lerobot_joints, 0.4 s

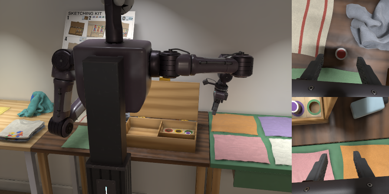R joints 80 80 -91 91 -78 9 12, 422 -437 129, -1 20 -98, 100 0 -1, 49. L joints -13 8 -12 126 4 -93 11, 420 175 93, 31 0 -95, 0 -100 0, 64. Torso joints 775. Base. Camera -1165 -346 814, 92 16 -36, 17 -99 -1
{"right_j1.pos": 79.9, "right_j2.pos": 80.1, "right_j3.pos": -90.5, "right_j4.pos": 91.4, "right_j5.pos": -77.6, "right_j6.pos": 9.5, "right_j7.pos": 11.5, "right_grip.pos": 45, "left_j1.pos": -13.2, "left_j2.pos": 7.9, "left_j3.pos": -12.3, "left_j4.pos": 125.7, "left_j5.pos": 4.2, "left_j6.pos": -93.4, "left_j7.pos": 10.5, "left_grip.pos": 58, "t1.pos": 775.1, "forward.pos": 0.0, "left.pos": 0.0, "turn_left.pos": 0.0}

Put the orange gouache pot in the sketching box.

{"right_j1.pos": 84.7, "right_j2.pos": 71.8, "right_j3.pos": -96.0, "right_j4.pos": 82.0, "right_j5.pos": -80.7, "right_j6.pos": 12.6, "right_j7.pos": -6.7, "right_grip.pos": 45, "left_j1.pos": -13.2, "left_j2.pos": 7.9, "left_j3.pos": -12.3, "left_j4.pos": 125.8, "left_j5.pos": 4.2, "left_j6.pos": -93.5, "left_j7.pos": 10.6, "left_grip.pos": 58, "t1.pos": 774.8, "forward.pos": 0.0, "left.pos": 0.0, "turn_left.pos": 0.0}
